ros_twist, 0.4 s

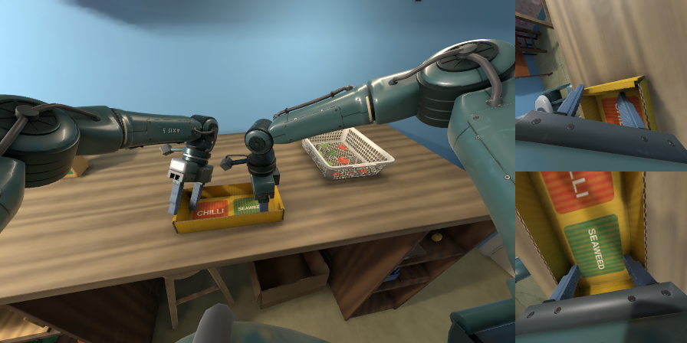R 473 -87 15, 0 1 -100, 100 -3 0, 79. L 473 113 40, -50 34 -80, 64 -47 -61, 60. Base. Head -10 38. Camera 111 -15 414, 78 -14 -61, -18 -98 0

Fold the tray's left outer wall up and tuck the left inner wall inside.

right_twist: {linear: {x: 0.000, y: 0.000, z: 0.000}, angular: {x: 0.00, y: 0.00, z: 0.00}}
right_gripper: {position: 0.079}
left_twist: {linear: {x: 0.001, y: -0.009, z: 0.010}, angular: {x: 0.08, y: 0.16, z: 0.62}}
left_gripper: {position: 0.059}
cmd_vel: {linear: {x: 0.000, y: 0.000}, angular: {z: 0.000}}
head: {pan: 0.00, tilt: 0.00}
